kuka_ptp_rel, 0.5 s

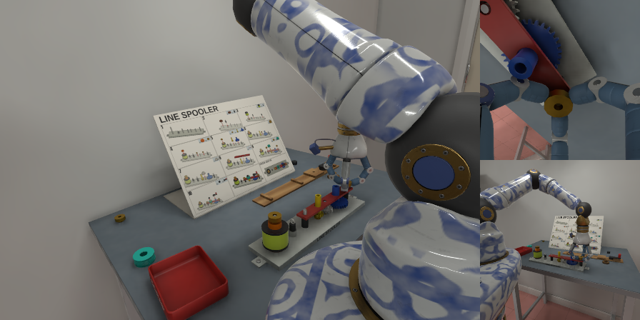R joints 27 55 -63 113 63 56 -34, 179 -409 849, 1 0 -100, 2 -100 0, 24, tips 0 -21 132, 16 10 132, -18 10 132. Torso joints 530. Base. Camera 131 288 1185, 43 -83 -35, -90 -43 -8

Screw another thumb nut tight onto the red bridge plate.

PTP_REL {A1 5.25, A2 -6.87, A3 8.86, A4 0.14, A5 -8.31, A6 -7.33, A7 -51.76}
GRIP(26.7)
SET_thumb({thumb_x 0.0, thumb_y -1.1, thumb_z -0.1})
